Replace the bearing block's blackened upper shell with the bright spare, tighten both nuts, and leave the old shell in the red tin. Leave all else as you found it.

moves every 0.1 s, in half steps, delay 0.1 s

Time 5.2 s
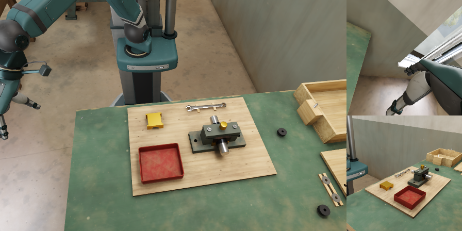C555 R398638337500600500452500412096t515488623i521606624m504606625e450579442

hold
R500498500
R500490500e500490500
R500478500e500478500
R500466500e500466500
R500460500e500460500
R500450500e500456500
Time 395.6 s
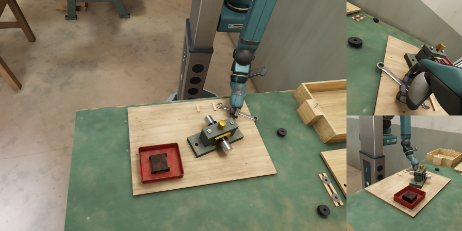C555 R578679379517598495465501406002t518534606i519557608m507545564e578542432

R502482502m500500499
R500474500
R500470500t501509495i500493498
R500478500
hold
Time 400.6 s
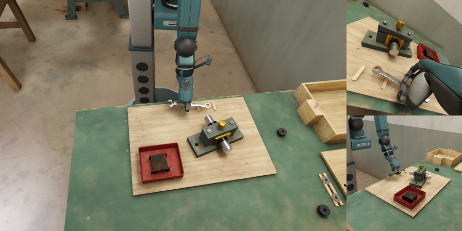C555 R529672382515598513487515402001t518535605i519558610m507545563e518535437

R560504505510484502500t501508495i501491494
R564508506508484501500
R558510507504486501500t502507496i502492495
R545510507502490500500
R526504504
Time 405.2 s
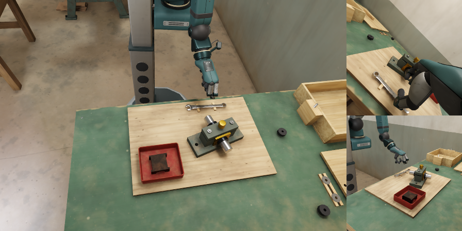C555 R546660387505598481526480405018t517524607i517570608m507544574e526529446

hold
hold
Rt500498504i500504506m499500504
Rt501489513i500515515m499501520
Rt502477517i501528516m498522541
Rt498471513i503530510m498554546
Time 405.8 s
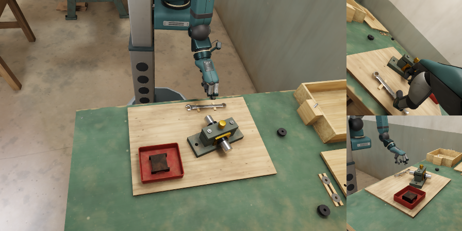C555 R546660387505598481526480405029t518518615i516580619m506543586e526529446

Rt499475505i505519502m499554531
Rt498486500m500539511
Rt499494499i502502500m500520500
Rt499498499
Rt499505501i500495501m500496499
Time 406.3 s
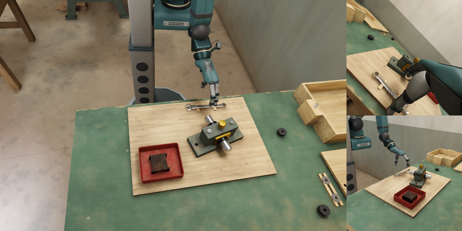C555 R546660387505598481526480405096t516489623i521606624m504603626e526529446

Rt499513501i500485501m500489499
Rt499514501i500486501m500489500
Ri500489500m500488500
Ri500489500m500488500
Ri500489500m500488500
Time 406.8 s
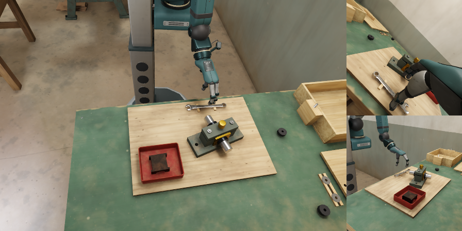C555 R546660387505598481526480405072t515503627i521589626m504590625e526529446

Rt500501498i500489500m500488500
Rt500508499i500488500m500488500
Rt500511500i500490500m500489500
Rt500511500i500494500m500495500
Rt500511500i500497500m500497500
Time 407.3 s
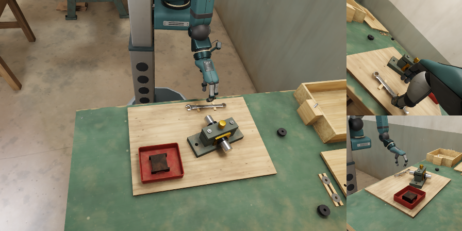C555 R546660387505598481526480405045t515512624i521572626m504572625e526529446

Rt500507500m500499500
Rt501506499i500494499m500496499
Rt500502500i500499500m500499500
Rt500505499i500497499m500498499
Rt501513498i500494498m500496499
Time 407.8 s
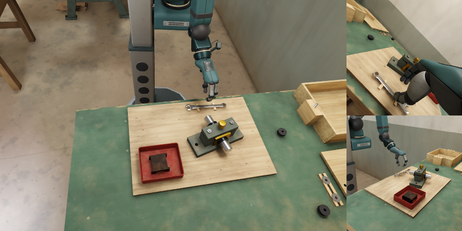C555 R546660387505598481526480405032t515521624i521568625m504569625e526529446

Rt500501500i500501500m500500501
Rt500499501i500504501m500502501
hold
hold
R501512496506500501500
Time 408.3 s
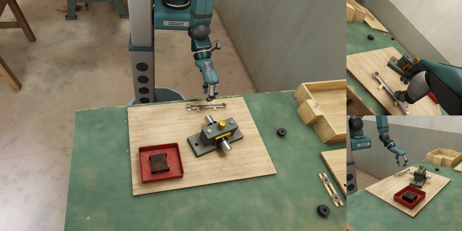C555 R546660387505598481526480405031t515524624i521569625m504570625e526529446

R503524492512500502500
R504534488517500505500
R504538486519500505500
R502540488517500505500
R502538490514500504500
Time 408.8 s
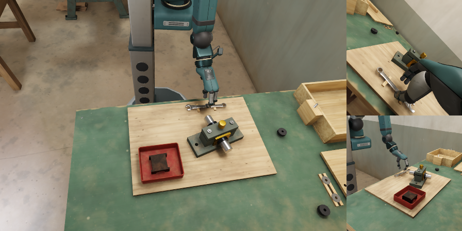C555 R547668385502600493526493404031t515524625i521570626m504570625e527532442

R501534492510500504500
R501530496
R500518500
R500506500
hold
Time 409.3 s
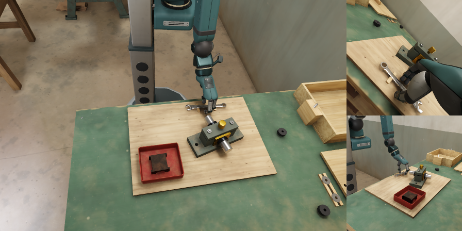C555 R547675384500600499526499404031t515524624i521570626m504570625e529538436

hold
Rt500506500i500495500m500495500
hold
Ri500494500m500495500
Rt500506500i500494500m500495500
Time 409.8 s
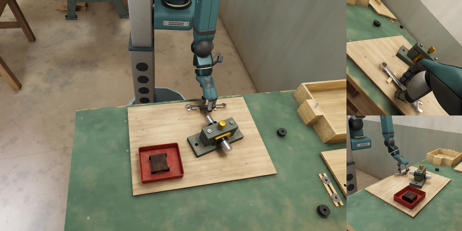C555 R547674384500600499526499404024t515527625i521566626m504566625e529538436

Rt500506500i500494500m500495500
Rt500506500i500494500m500495500
Rt500508499i500494500m500495500
Rt500508499i500494500m500495500
Rt500508499i500493500m500495500
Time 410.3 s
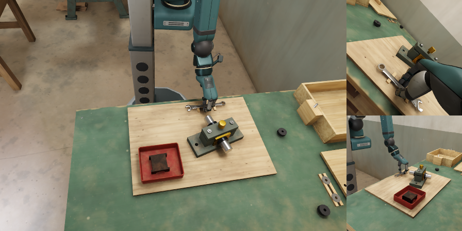C555 R547674384500600499526499404013t515531625i521558626m504559626e529538436

Rt500503499i500499499m500494500
Rt500504499i500497499m500499500
Rt501512496i499491496m500498498
Rt502521494i499486495m500496497
Rt502526490i499483493m500493496
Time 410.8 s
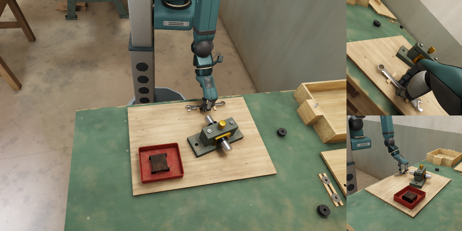C555 R547674384500600499526499404010t515531625i521556626m504556626e529538436

Rt502525491i499484494
hold
hold
R500498500t503524491
R500492500
R500484500
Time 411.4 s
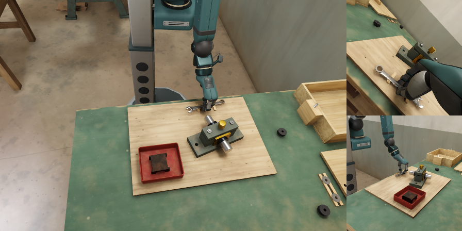C555 R547674384500600499526499404008t514532625i523555626m504556625e529538436

R500478500
R500482500
hold
hold
hold
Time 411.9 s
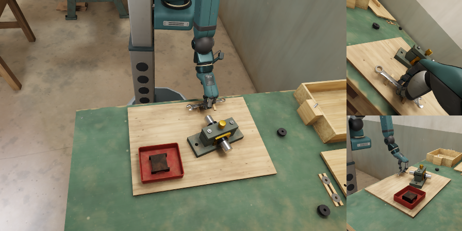C555 R547671384500600499526499404008t514533625i523555626m504556625e528535439

R500508500
R500514500
R500516500
R500512498
R500508500
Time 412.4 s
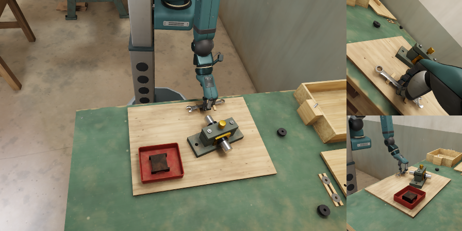C555 R547674384500600499526499404008t514533625i523555626m504556625e529537437

R500504500
hold
Rt504524491i497484493m501492496
hold
R500500500
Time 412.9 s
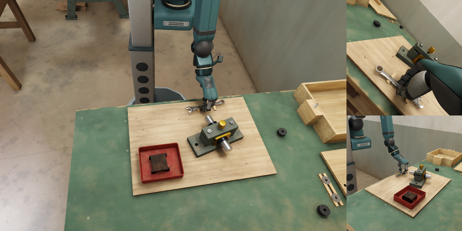C555 R547674384500600499526499404008t515533625i522555626m504556625e529538436

Rt503518494i499488495m500494497
Rt501506498i500496498m500498499
Rt500499500i501501500m500501500
Rt500497500i500503500m500504500
Rt500495500i500505500m500505500
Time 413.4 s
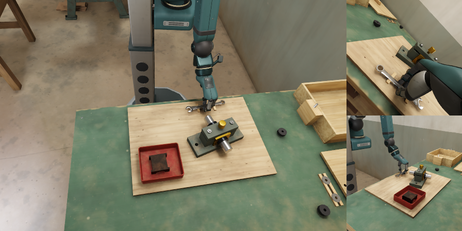C555 R547674384500600499526499404011t515531625i522556626m504557625e529538436

Rt500493500i500514500m500509500
Rt500495499i500510499m500507500
Rt500500499i500505499
Rm500501500
hold
Rt500502500
hold
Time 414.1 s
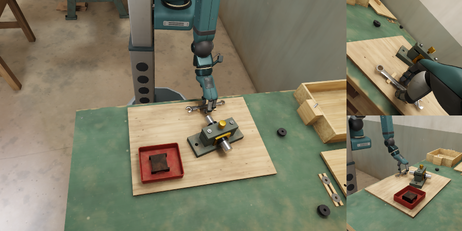C555 R547674384500600499526499404024t515527624i522566625m504566625e529538436

hold
R500502502
R499502504
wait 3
Rt500503500i499496500m500495500
hold
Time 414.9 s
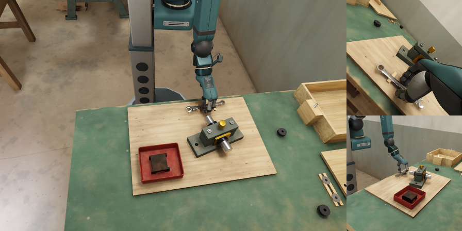C555 R547675385500600499526499404023t515528624i522566625m504566625e529538436

Ri500496500m500495500
Rt500503500i500496500m500495500
Rt500503500i500496500m500495500
Ri500496500m500495500
Rt500501500i500495500m500499499
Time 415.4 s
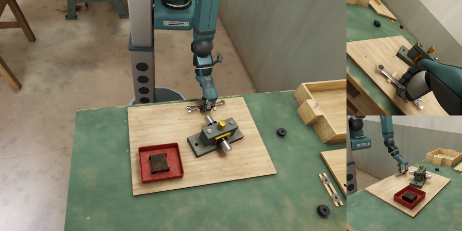C555 R547675385500600499526499404012t515532624i521560625m504558626e529538436

Rt500499500i500495500m500500499
Ri500497500
Rt501507498i500497498m500496499
Rt502516495i499493496m501494498
Rt502521493i499489495m501492497
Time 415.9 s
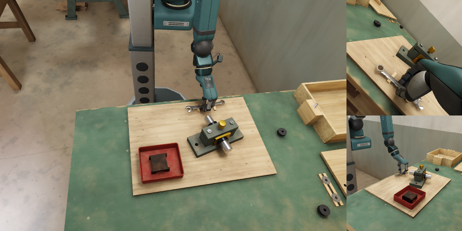C555 R547675385500600499526499404010t515532624i521557625m504557625e529538436

hold
hold
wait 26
R500494500
R500488500
R500482500
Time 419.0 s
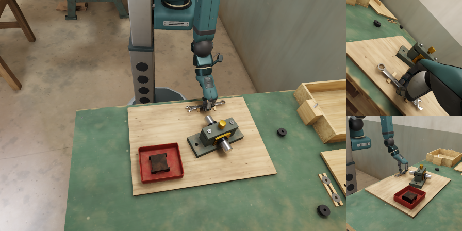C555 R547674385500600499526499404008t515533624i521557625m505557625e529537436

R500474500
R500460500
R502446500
R511430496500496502500
R524424490499490504500t501518494i500490496m500492496
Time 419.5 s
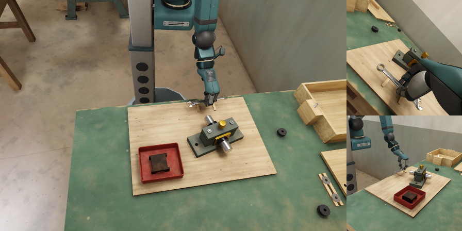C555 R547664385500600499526499404008t515533624i521557625m505557625e527532443

R548438477497482506500
R572458469495474507500
R583472462493470509500
R585478463493470509500
R587482463493472507500
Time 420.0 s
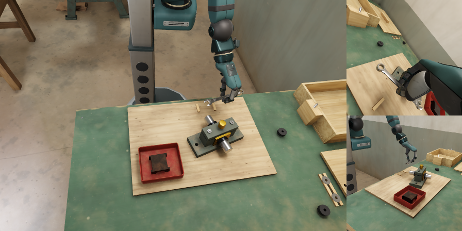C555 R562652377494600494545497411008t515533624i522556625m504557625e529527451

R586484465493474507500
R578492468493476507500
R565500474493480505500
R541516484495488503500
R519530495
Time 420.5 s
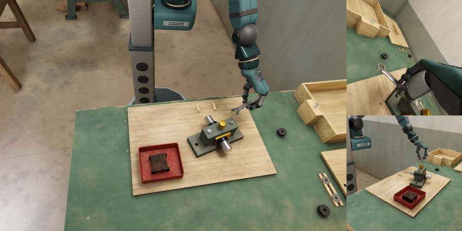C555 R580650369490599487563496422008t515533624i522556625m504557625e537531447

R506524499498498500500
hold
hold
hold
hold
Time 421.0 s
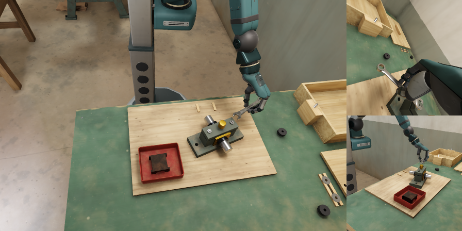C555 R582654368490598486564495423008t515533624i522556625m504556625e539534444

R506500501 B498500500
R510500502500500498500 B495500500
R512498500 B492500500
R510498500 B493500500
hold
hold
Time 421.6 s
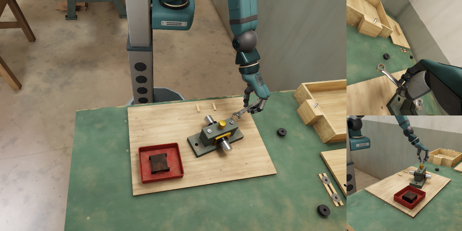C555 R581653368491599486564495424008t515533624i522556625m504556625e538534444

hold
hold
R498498500500500500500
hold
hold
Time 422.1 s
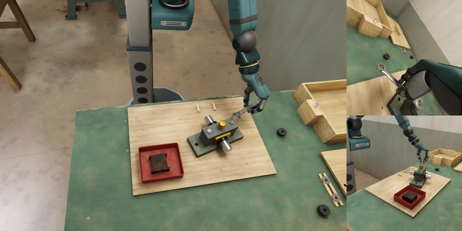C555 R581653368491599486564495424008t515533624i522556625m504556625e538534444

R496506497502500502500
R495514495503498505500
R495516493504500503500
R495514491504504501500
R495508491
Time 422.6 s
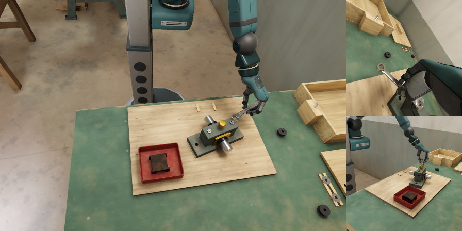C555 R581656367489599488565498424008t515533624i522556625m504556625e538536443

R495504491
R495502493498500500500
R494502499498498502500
R491502503495492505500
R491504503493490507500
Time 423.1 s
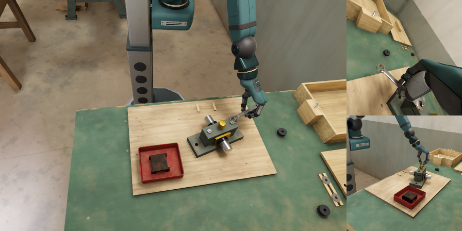C555 R579657366489599488564498423008t515533624i522556625m504556625e538537441

R497500495498498502500
R502496490505508495500
R504492486507516491500
R504492488507514493500
R496500497498498502500
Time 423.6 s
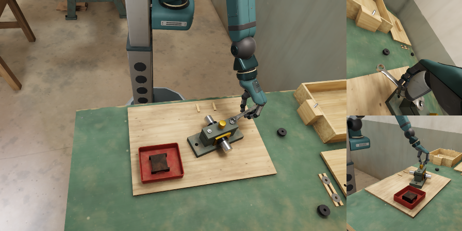C555 R579657364489599489562498422008t516533624i522556625m504556625e538537441

R490506502490484511500
R492504499493490505500
R497496491503506496500
hold
R501498496502504498500i499491497m500492496
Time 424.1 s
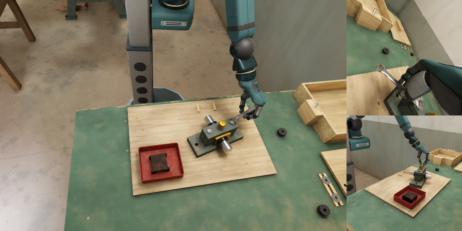C555 R578657364488598487564497423008t516533624i522556625m504556625e538537440

R500498498
hold
hold
R500498498505506497500
R501494496507512493500
R501492492510518489500
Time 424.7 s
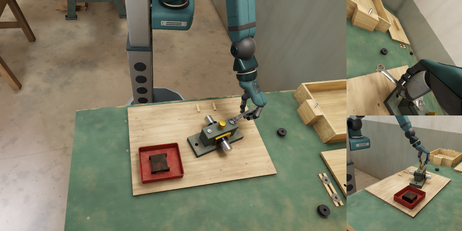C555 R578657363489599489561498421008t515533624i522556625m503556624e537537440

R502488490514524488500
R502488488516528486500
R500486484517530484500i499493497
R500486484515530484500
R501484482514530486500
